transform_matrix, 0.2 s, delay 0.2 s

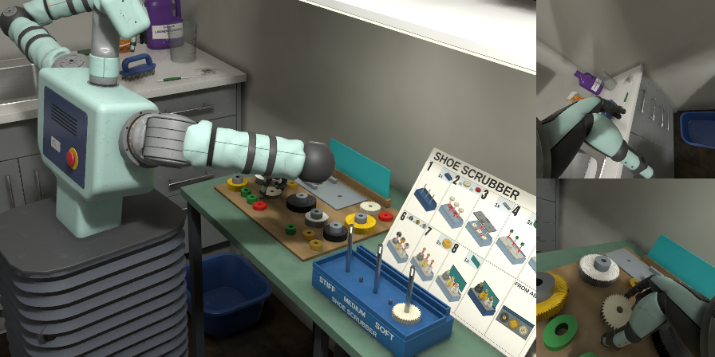R 495 -65 21, -2 29 -96, 100 5 0, 43, tips 13 1 104, 13 77 105, 5 36 62. L 380 452 343, 0 0 -100, -76 -64 0, 81, tips 13 10 103, 18 -89 104, 3 -90 105. Base. Camera -528 -1287 862, 57 69 -45, 78 -63 2
right matrix: -0.049 0.999 -0.017 0.495 0.955 0.052 0.291 -0.065 0.292 -0.002 -0.957 0.021; gripper: 0.043; thumb: 0.013 0.001 0.104; index: 0.013 0.077 0.105; middle: 0.005 0.036 0.062
left matrix: 0.645 -0.764 -0.001 0.380 -0.764 -0.645 -0.001 0.452 0.000 0.002 -1.000 0.343; gripper: 0.081; thumb: 0.013 0.010 0.103; index: 0.018 -0.089 0.104; middle: 0.003 -0.090 0.105
base: 0.000 0.000 0.000

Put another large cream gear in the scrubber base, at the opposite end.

right matrix: -0.041 0.999 -0.016 0.495 0.956 0.044 0.290 -0.065 0.291 -0.003 -0.957 0.021; gripper: 0.033; thumb: 0.013 0.008 0.104; index: 0.013 0.068 0.105
